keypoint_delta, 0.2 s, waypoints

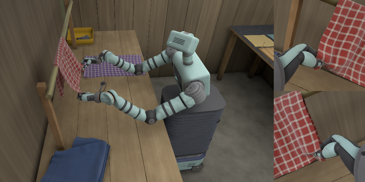R -349 859 1214, -43 32 -84, -90 -12 42, 0, tips 11 35 105, 18 40 105, 3 39 105. L -309 862 952, -65 33 68, 75 12 65, 0, tips 9 -35 104, 18 -37 104, 3 -41 106. Base. Camera 1893, 2 66 75, 100 -4 0

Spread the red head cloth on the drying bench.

R504499501505500498497499502t507538476i496476485m502486492 L505498501504502503497501497t509462476i496522486m502514492 B500500500
